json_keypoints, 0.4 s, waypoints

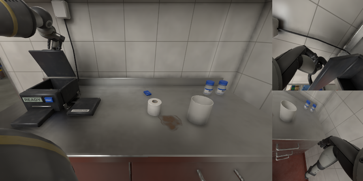R 603 -99 166, -7 0 -100, 100 0 -7, 81, tips 13 -10 103, 18 89 104, 3 90 105, -11 90 102, -24 88 86. L 448 819 252, -20 42 -88, -69 -70 -18, 0, tips 13 -35 103, 21 -41 105, 3 -47 104, -10 -50 102, -23 -42 92. Camera 304 66 342, 63 63 -45, 71 -71 0
{"right": {"points": [611.2, -99.1, 285.4, 552.8, -99.1, 169.1, 653.2, -99.0, 162.3], "thumb": [12.5, -10.4, 103.3], "index": [17.7, 89.0, 104.3], "middle": [3.3, 89.6, 105.3], "ring": [-10.5, 89.9, 102.2], "little": [-23.7, 87.8, 85.8]}, "left": {"points": [472.2, 767.9, 358.5, 441.4, 811.5, 250.6, 455.2, 825.5, 254.2], "thumb": [13.0, -34.9, 102.7], "index": [21.0, -41.4, 105.2], "middle": [3.4, -46.9, 103.6], "ring": [-10.2, -49.6, 102.0], "little": [-22.9, -42.3, 91.7]}}

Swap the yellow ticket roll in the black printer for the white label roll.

{"right": {"points": [611.2, -100.3, 285.1, 552.7, -100.2, 168.9, 653.1, -100.1, 161.9]}, "left": {"points": [512.8, 805.3, 364.3, 480.5, 847.4, 256.2, 494.4, 861.4, 259.4], "thumb": [15.4, -52.9, 94.2], "index": [16.2, -30.0, 99.8], "middle": [3.5, -45.4, 103.1], "ring": [-10.3, -44.6, 99.9], "little": [-23.0, -42.2, 91.7]}}
